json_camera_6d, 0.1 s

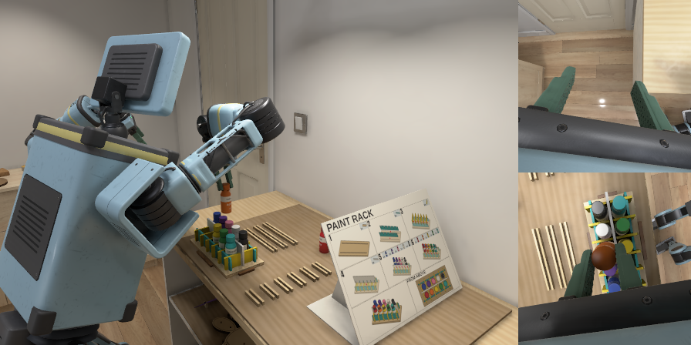R -111 44 1175, 24 97 -4, -83 18 -53, 27. L -485 -139 1482, 39 64 66, 38 54 -75, 70. Base. Camera 651, -1 -95 -30
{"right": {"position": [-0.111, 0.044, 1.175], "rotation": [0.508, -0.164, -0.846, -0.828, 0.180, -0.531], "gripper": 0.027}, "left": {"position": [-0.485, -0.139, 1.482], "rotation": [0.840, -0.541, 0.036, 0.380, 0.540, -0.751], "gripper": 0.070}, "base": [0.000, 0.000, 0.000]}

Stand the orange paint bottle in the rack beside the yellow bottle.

{"right": {"position": [-0.148, 0.040, 1.185], "rotation": [0.497, -0.164, -0.852, -0.835, 0.177, -0.521], "gripper": 0.000}, "left": {"position": [-0.485, -0.139, 1.482], "rotation": [0.840, -0.542, 0.035, 0.380, 0.540, -0.751], "gripper": 0.070}, "base": [0.000, 0.000, 0.000]}
